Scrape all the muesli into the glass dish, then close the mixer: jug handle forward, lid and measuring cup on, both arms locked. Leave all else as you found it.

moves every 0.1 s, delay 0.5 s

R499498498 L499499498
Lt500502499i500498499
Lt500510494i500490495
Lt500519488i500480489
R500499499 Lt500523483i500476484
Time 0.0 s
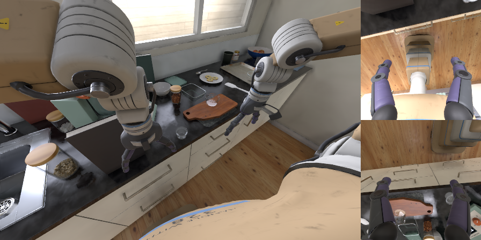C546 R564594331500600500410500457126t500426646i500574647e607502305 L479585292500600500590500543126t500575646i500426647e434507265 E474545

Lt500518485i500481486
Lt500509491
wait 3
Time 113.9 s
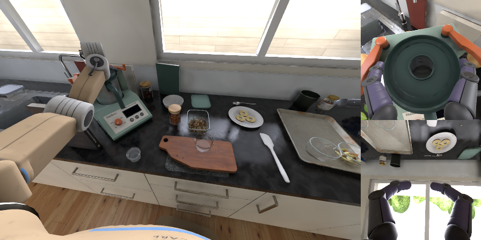C544 R629554322520558579403500524036t500473630i500526630e640525221 L390568414451562562579501561126t500587637i500414638e420558317 E514543

L501487496
L503475493
L505465491
L506462490
L505467492
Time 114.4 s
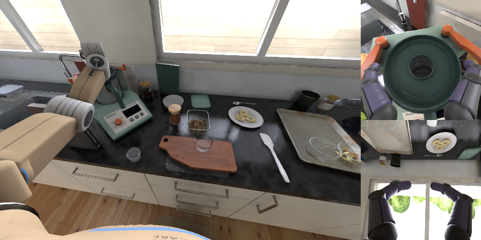C544 R629554322520558579403500524036t500473630i500526630e640525221 L390568414451562562579501561126t500595632i500406634e420558317 E514543

L503476494
L500488496
L499495497
hold
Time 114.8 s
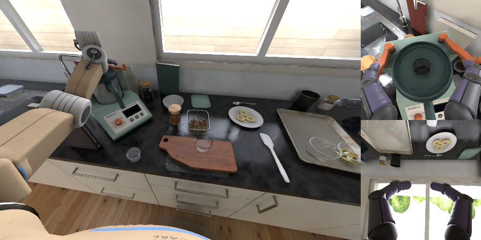C544 R629554322520558579403500524036t500473630i500526630e640525221 L392557411451561562579501561126t500595632i500406634e419554317 E514543

hold
hold
hold
hold
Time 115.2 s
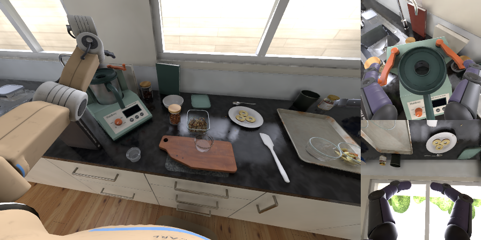C544 R629554322520558579403500524036t500473630i500526630e640525221 L393549410451562562579501561126t500595632i500406634e419549318 E514543

L500499498
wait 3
L507505490501501501500t500488509i500512509
L516512482503503501500
L524518475504504501500t500488509i500510507
L530523470504505501500t500488507i500515507
L533526468505506501500t500489505i500515505
L534528468505507501500t500490503e474523481
L531531469504508501500t500494501i500510502
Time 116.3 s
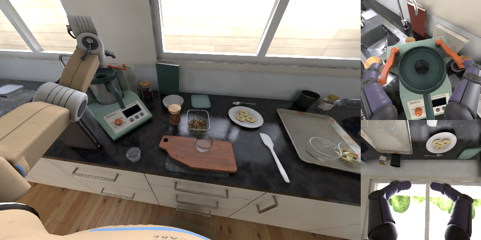C544 R629554322520558579403500524036t500473630i500526630e640525221 L394550408451561563580502561126t500592634i500408635e418551318 E514543

L528534470504509502500t500496500i500513501
L525539472504511503500t500497500i500513500
L521542474504514504500t500491500i500511500
L518546476505516504500t500490500i500504500
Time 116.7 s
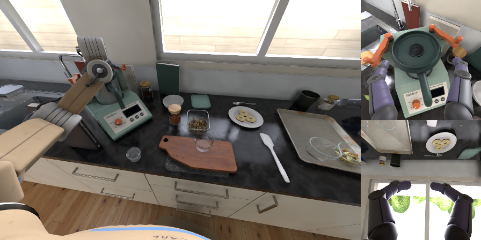C544 R629554322520558579403500524036t500473630i500526630e640525221 L405558399454556569583499555126t500578644i500422644e407563311 E514543

L517547477505517504500t500491500i500505500
L519545477505518504500t500493500i500504500e492540457
L522541476506519503500t500493500e490537449
L527535474506522500500t500498500i500509500
